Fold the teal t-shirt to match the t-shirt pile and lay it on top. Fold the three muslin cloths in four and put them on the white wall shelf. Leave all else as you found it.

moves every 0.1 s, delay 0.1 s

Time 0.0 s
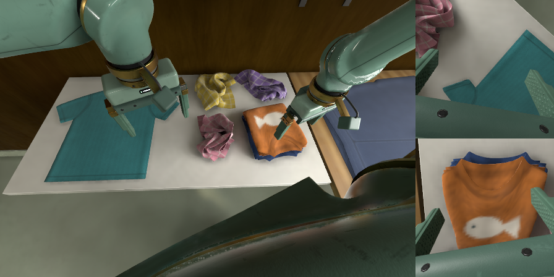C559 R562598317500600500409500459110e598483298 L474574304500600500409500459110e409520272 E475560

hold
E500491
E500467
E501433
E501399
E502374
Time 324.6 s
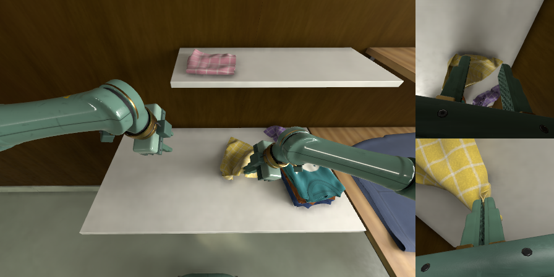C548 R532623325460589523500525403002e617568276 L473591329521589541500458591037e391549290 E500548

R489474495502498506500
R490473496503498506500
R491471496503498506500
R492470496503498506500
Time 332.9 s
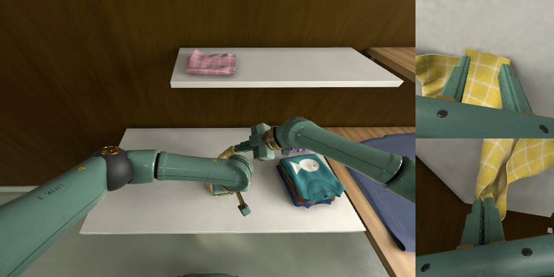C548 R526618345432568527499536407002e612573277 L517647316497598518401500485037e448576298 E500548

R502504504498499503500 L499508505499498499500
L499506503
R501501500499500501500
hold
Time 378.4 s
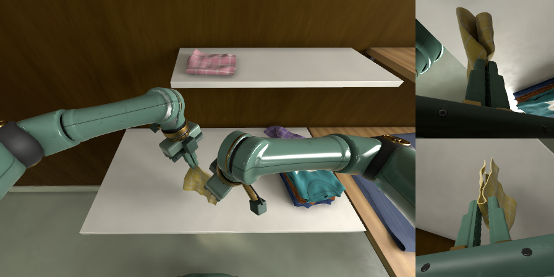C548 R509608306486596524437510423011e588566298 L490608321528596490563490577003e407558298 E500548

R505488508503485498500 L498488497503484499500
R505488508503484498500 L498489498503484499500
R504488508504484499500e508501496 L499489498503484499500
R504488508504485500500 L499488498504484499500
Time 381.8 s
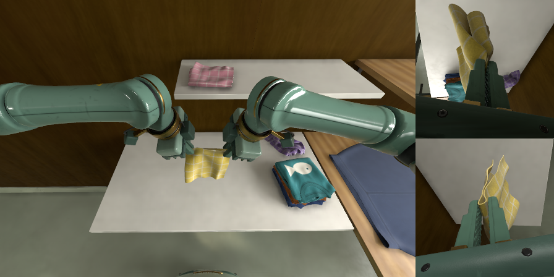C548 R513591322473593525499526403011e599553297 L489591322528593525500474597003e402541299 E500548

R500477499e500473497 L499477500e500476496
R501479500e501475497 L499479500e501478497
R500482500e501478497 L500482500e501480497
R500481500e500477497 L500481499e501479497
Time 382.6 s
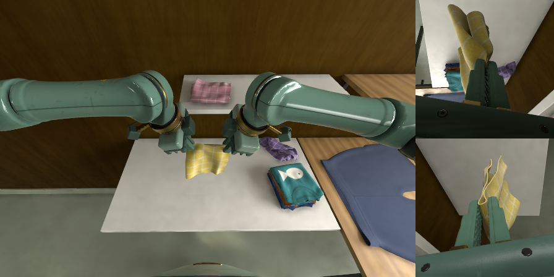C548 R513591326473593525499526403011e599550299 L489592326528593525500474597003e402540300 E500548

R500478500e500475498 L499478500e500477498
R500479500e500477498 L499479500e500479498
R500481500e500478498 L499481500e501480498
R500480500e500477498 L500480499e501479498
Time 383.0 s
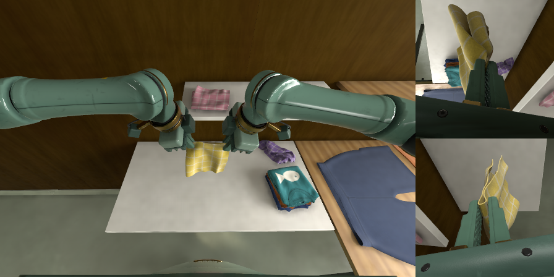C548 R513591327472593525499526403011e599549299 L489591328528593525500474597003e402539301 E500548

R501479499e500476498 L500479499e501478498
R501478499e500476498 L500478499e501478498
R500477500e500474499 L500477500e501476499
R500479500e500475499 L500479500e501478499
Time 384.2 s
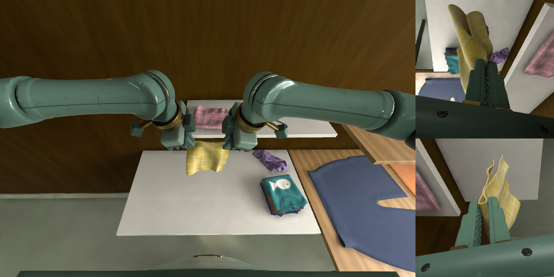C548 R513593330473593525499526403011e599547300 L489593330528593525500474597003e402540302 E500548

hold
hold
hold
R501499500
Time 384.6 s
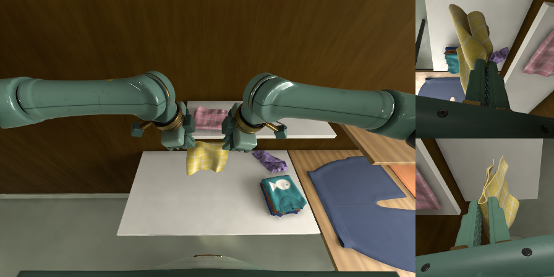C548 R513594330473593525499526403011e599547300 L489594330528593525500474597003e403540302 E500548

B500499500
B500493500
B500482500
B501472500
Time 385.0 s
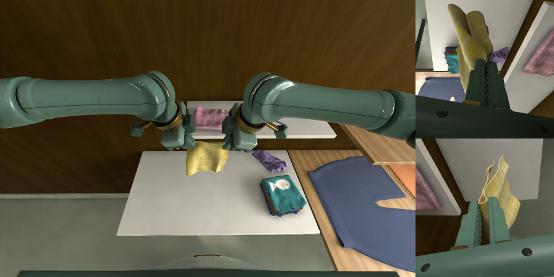C548 R514594330473593525499526403011e602547300 L489594330529593525500474597003e405540302 E500548

B501463500
B501456501
B500451501
B501450501
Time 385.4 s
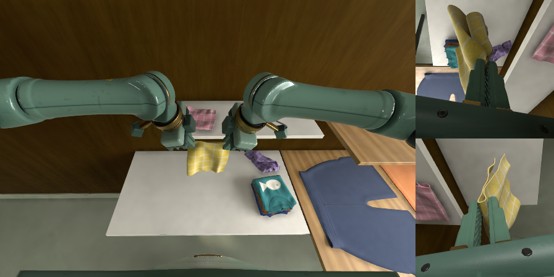C548 R513594330472593525499526403011e602547300 L489594330528593525500474597003e405540302 E500548

B501452500
B501456500
B500463500
B500472501
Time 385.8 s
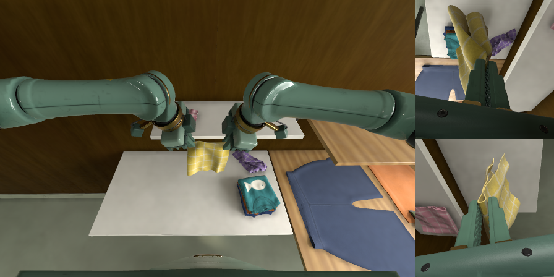C548 R513594330472593525499526403011e600547300 L489594330528593525500474597003e403540302 E500548

B500483500
hold
hold
hold
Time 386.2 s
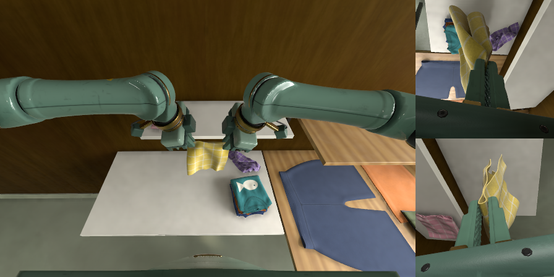C548 R513594330472593525499526403011e599547300 L489594330528593525500474597003e402540302 E500548

hold
hold
hold
hold
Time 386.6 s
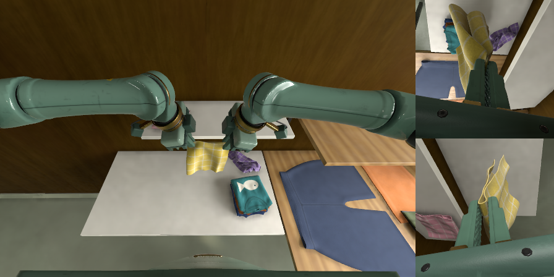C548 R513594330472593525499526403011e599547300 L489594330528593525500474597003e402540302 E500548

hold
hold
hold
hold
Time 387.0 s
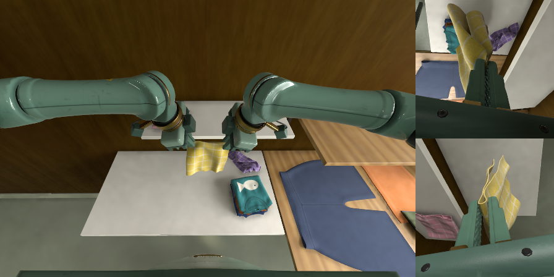C548 R513594330473593525499526403011e599547300 L489594330528593525500474597003e403540302 E500548

hold
hold
hold
hold
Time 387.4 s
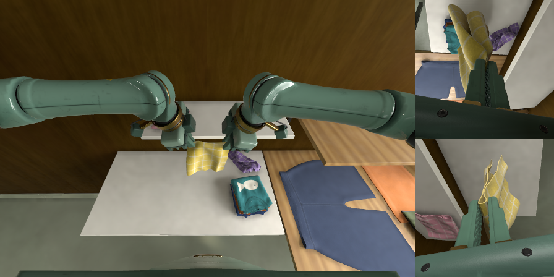C548 R513594330472593525499526403011e599547300 L489594330528593525500474597003e403540302 E500548

hold
hold
hold
hold
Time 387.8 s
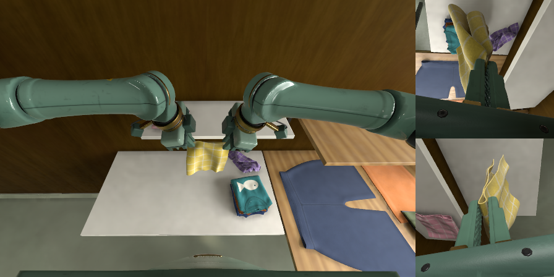C548 R513594330472593525499526403011e599547300 L489594330528593525500474597003e402540302 E500548

hold
hold
R500494504501500500500 L500494504501500500500
R500489509502500500500 L500488509502500500500
R500482515502500500500 L500482515503500500500
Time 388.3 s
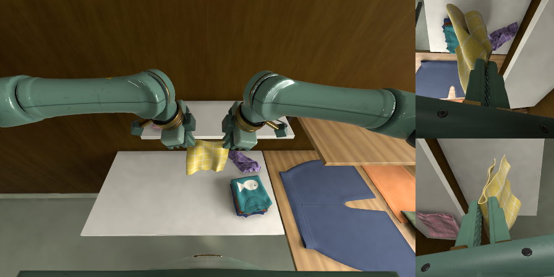C548 R513591332472592526499527404011e599546301 L489591332528592526500473596003e403539302 E500548

R501478519503500500500 L500479520503500500500
R501478523504500500500 L500478523503500500500
R501481525504500500500 L500480525504500500500
R501485527504500500500 L500484527505500500500
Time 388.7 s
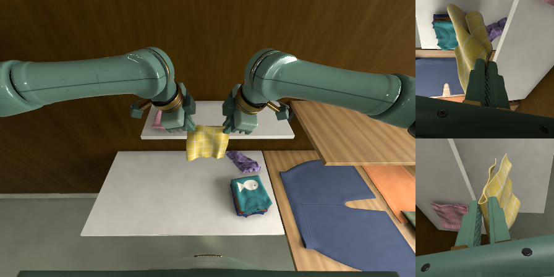C548 R513583341472591530500531405011e597542302 L489583341528591530501469595003e404535303 E500548

R501489528505500500500 L500489528505499501500
R501493530505500500500 L501494530505499501500
R503495532506501500500 L502495532506500500500
R505496535506501500500 L503496534506500500500
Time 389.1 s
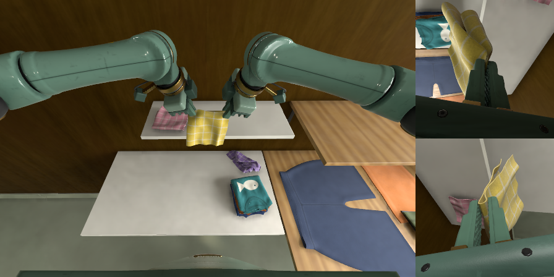C548 R514580353472589536499537407011e594542303 L490580353528589536501462593003e408535305 E500548

R505497537507500499500 L504497536506500500500
R506497538507500500500 L504497538507499500500
R506497538507500500500 L505497538507500500500
R506498538507500500500 L505498538507500500500
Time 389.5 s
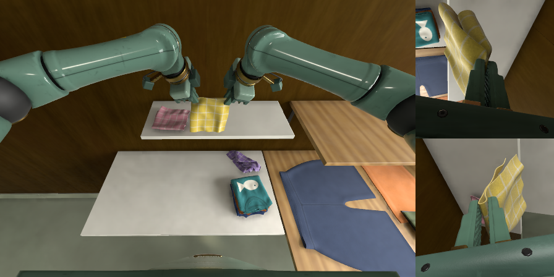C548 R516578369473586543500545411011e591544305 L492578369528586543501455589003e415537307 E500548

R505499537507501500500 L503499537507500500500
R504499536507501500500 L502499535507499500500
R503499535507500500500 L501499534507499500500
R502501535507500500500 L500501535508499500500
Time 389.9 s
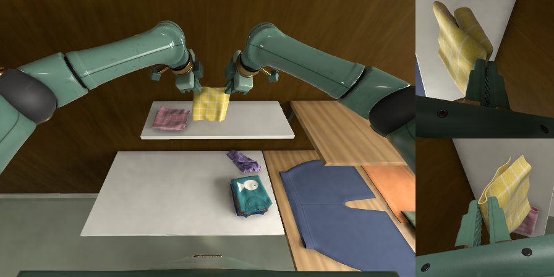C548 R517578384472582550500552415011e585545307 L493578384528582550501448585003e423539309 E500548

R501502536508501500500 L499503536508500500500
R501504536508501499500 L499504536508500500500
R501505535508500499500 L499505534508500500500
R502506530508500500500 L499506529508499500500
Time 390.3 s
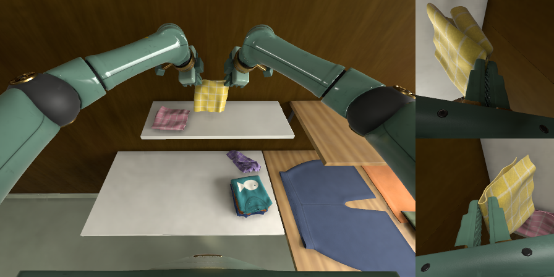C548 R517580399473577558500560420011e576547309 L493580399528577558501440580003e433542311 E500548

R502506522507501500500 L499506522507499500500
R502508512506501500500 L499508513506500500500
R501510505504500500500 L499510505504500500500
R501514500 L499514500
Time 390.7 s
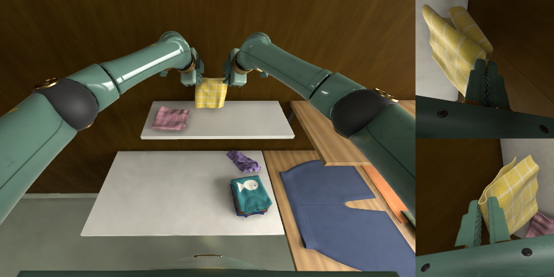C548 R517583405473572564500566425011e572549309 L493583405528572563501434575003e437545311 E500548

R501516498 L499516498
R501518496 L499518497
R501517495 L499517495
R501516492 L499516492
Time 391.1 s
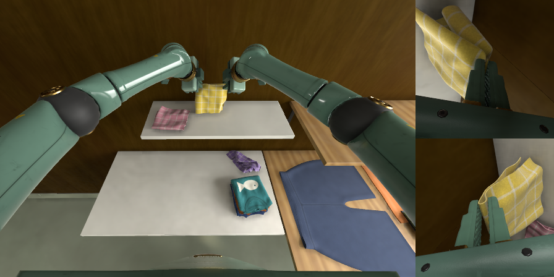C548 R517590404473572564500567425011e573553308 L493590404528572564500434575003e436549310 E500548

R501515489 L499515490501500500500e488505498
R501514487 L499514488
R501514485 L499513485
R500514484 L499514484
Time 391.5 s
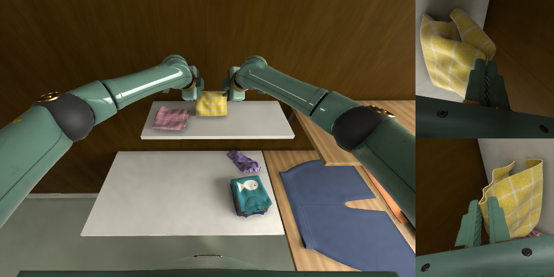C548 R517596400473571564500567426011e577557307 L493596400528571564500433574003e431551309 E500548

R501513483 L499513484
R501513483 L499513484
R501513484e512505495 L499513484
R500514484 L499514484
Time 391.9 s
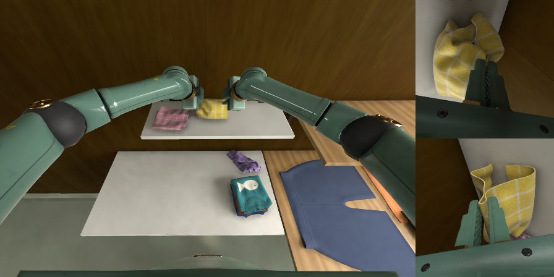C548 R517601393473571564500567426011e582560305 L493601394529571564500433574003e426554308 E500548

R500513484501500500500 L499514484
R500513484 L499513484
R501513484 L499513484501500501500
R501512484 L499512484
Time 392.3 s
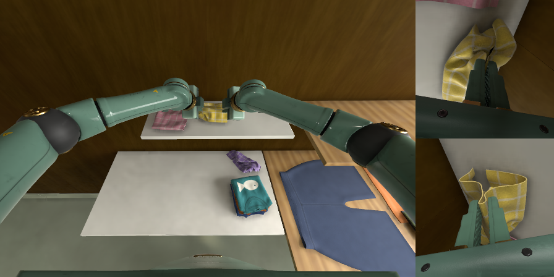C548 R517607387473571565500568426011e586564302 L493607387528571564501433574003e422558306 E500548

R501512484 L499511485
R500510485501500500500 L499511485
R500509485 L499510486501499500500
R501508486 L499509486
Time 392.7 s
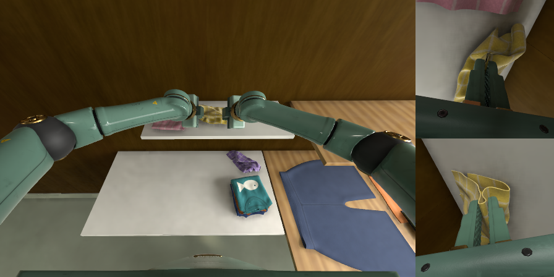C548 R517611381473570566500568427011e589567299 L493611381528570565500432573003e419561305 E500548

R501507487501500500500 L500508487502500500500
R500507487502500500500 L500506488502500500500
R500506488503500500500 L499506488502500500500
R500505488 L499505488502500500500
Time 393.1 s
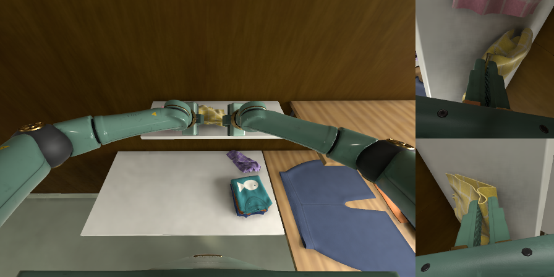C548 R517614376473568568500570429010e591570297 L493614376528569567500430572003e416564303 E500548

R500504489502500500500 L499504489502500500500
R500503491 L500503491502500500500
R500502494 L500502494
R501500497
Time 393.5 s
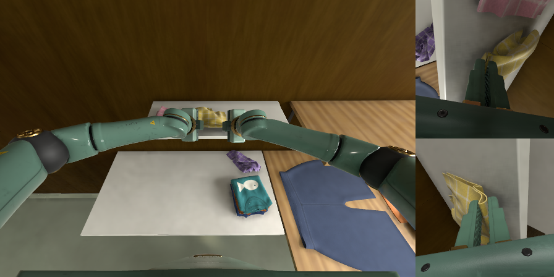C548 R517616373473567569500572430010e593572295 L493615373528567569500428570003e415567301 E500548

R501500498501500500500
hold
hold
R500499500500501500510 L499499499501500500510
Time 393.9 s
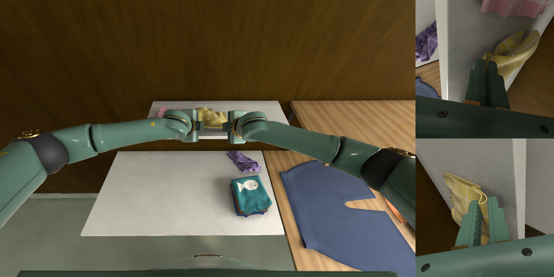C548 R517616372472566569500572431010e593573295 L493616373528567569500428570003e415567301 E500548

R500498500 L499498499501500500511
R500498499 L500497499500500500500
R500497499
L501498500
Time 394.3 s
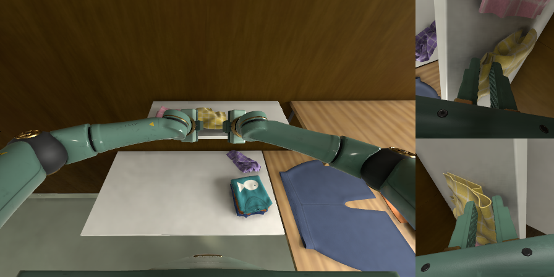C548 R518615372473566570499572431020e593573295 L493615373528567569500428570014e414567301 E500548

L501499499
R499499497 L500498497
R499498493 L500498495
R500497490 L500497493
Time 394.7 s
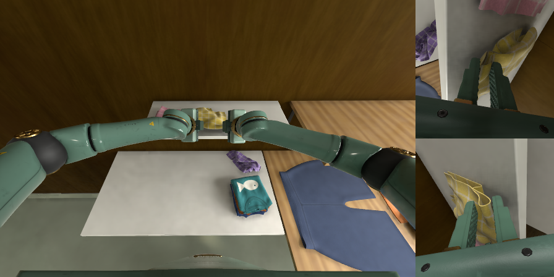C548 R517614371473566570499572431020e594573294 L493614372528567569500428570014e414566301 E500548

R500495489499500500503 L500497490
R500494491498502501500 L500496488501500500500
R500492495496504502505 L498495487503500501505
R501490498493507505500 L495493486505499501500e490500496
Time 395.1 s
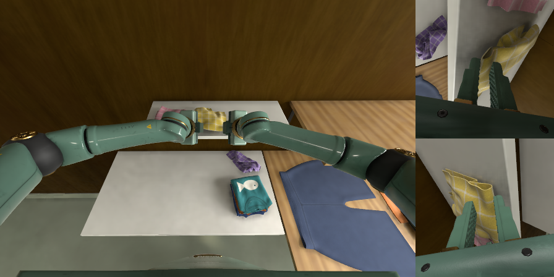C548 R518612368474568568496570429029e595572294 L493613367528566570501427568016e412567300 E500548

R502487499490509506505 L491491486506499501507e487501494
R504484499489510507500 L488490485506499501500e484502491
R504483499489510507506 L485491484507499501504e482503489
R505484500489511507500 L484491483507499501500e481503488
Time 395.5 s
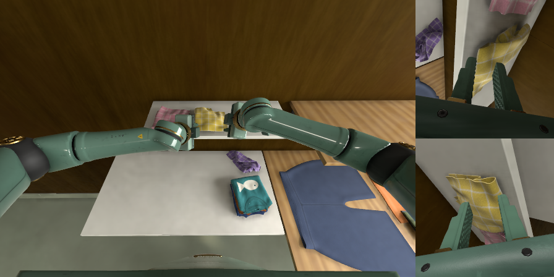C548 R519606368476575561479558421040e595569296 L488609361526559576500421561027e405568296 E500548

R504486500489511506505 L484492484507499501504
R503489500489510507500 L484493486506499500500
R503493500489510507506 L484497486506500501500
R502496500489511507500 L486498486506499501500
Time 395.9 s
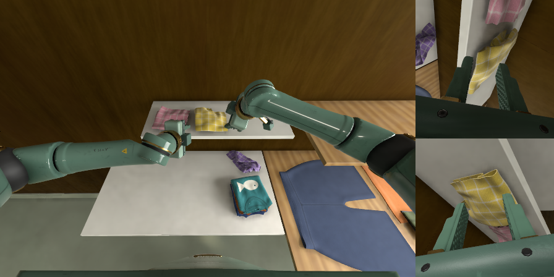C548 R520602368476582552462542417051e594565298 L481607355525552582501416554031e398569291 E500548

R500498502490511506505 L487500487506499501504
R497500503490510506500 L488500488506499500500
R496500505489510507506 L488500488506499500500
R495499506489510507500 L488500489505499500500
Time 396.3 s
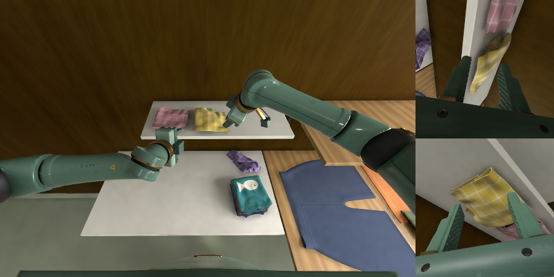C548 R520602369475587543446525419061e590563301 L476607350523545586500411547035e393572286 E500548

R494499507489511507506 L488500489505499501504
R494500508490511507500 L488500490506499501500
R493500508490510507500 L489500490506499501500
R494499507492508505500 L491500492504499500500
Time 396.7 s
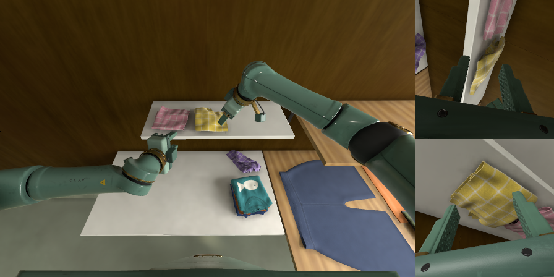C548 R517602372472590533433506426067e584562304 L471607346521539590501408540039e389574281 E500548

R495499506494506504500 L494499494503500500500
L496500497
R500500501499501501503
R500499499
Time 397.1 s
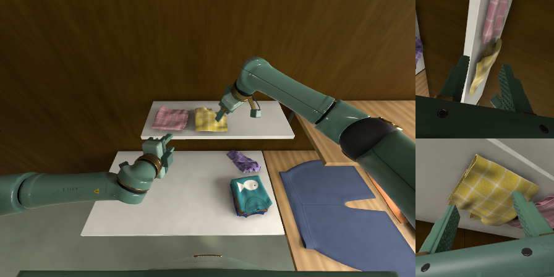C548 R516602374470591529429500430070e581561305 L469607344522536591501407537039e388574279 E500548

hold
hold
hold
R496501503500499500500
R491502506500497500496
